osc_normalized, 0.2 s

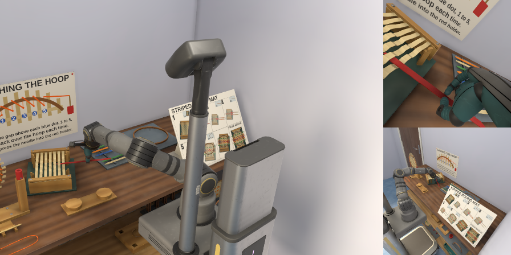R 535 189 59, -1 12 -99, 87 -49 -7, 0, tips 14 30 90, 16 48 91, 5 35 53. Base. Camera -763 869 990, 64 -62 -46, -67 -74 8

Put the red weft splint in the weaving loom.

[0.017, 0.043, -0.004, 0.000, 0.000, 0.000, 1.00, 0.000, 0.000, 0.000, 0.000, 0.000, 0.000, 0.000, 0.000, 0.000, 0.000, 0.000, 0.000]
